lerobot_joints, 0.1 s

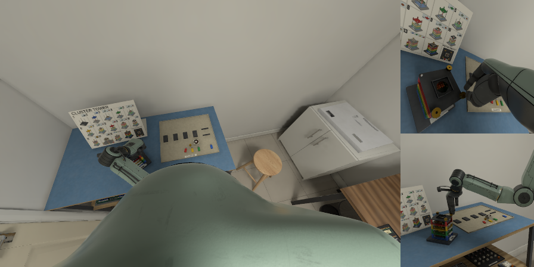R joints -46 13 98 -34 -95 61, 517 296 159, 0 0 -100, 92 -40 0, 0, tips 10 53 144, 22 72 149, 8 51 83, -14 49 74. Torso joints 826. Base. Camera 97 -17 941, 52 -11 -85, -20 -98 0
{"j1.pos": -46.0, "j2.pos": 12.6, "j3.pos": 98.4, "j4.pos": -34.4, "j5.pos": -95.3, "j6.pos": 61.4, "grip.pos": 0, "thumb_x.pos": 10.1, "thumb_y.pos": 52.8, "thumb_z.pos": 144.0, "index_x.pos": 21.6, "index_y.pos": 71.6, "index_z.pos": 149.2, "middle_x.pos": 8.4, "middle_y.pos": 51.0, "middle_z.pos": 83.2, "ring_x.pos": -13.5, "ring_y.pos": 49.4, "ring_z.pos": 73.7, "t1.pos": 825.7, "forward.pos": 0.0, "left.pos": 0.0, "turn_left.pos": 0.0}

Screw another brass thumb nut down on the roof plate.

{"j1.pos": -43.4, "j2.pos": 8.5, "j3.pos": 103.6, "j4.pos": -27.0, "j5.pos": -85.8, "j6.pos": 43.5, "grip.pos": 13, "thumb_x.pos": 18.1, "thumb_y.pos": 28.8, "thumb_z.pos": 149.0, "index_x.pos": 20.5, "index_y.pos": 77.2, "index_z.pos": 150.5, "middle_x.pos": 8.3, "middle_y.pos": 52.0, "middle_z.pos": 87.5, "ring_x.pos": -13.5, "ring_y.pos": 48.4, "ring_z.pos": 79.7, "t1.pos": 825.7, "forward.pos": 0.1, "left.pos": 0.0, "turn_left.pos": 0.0}
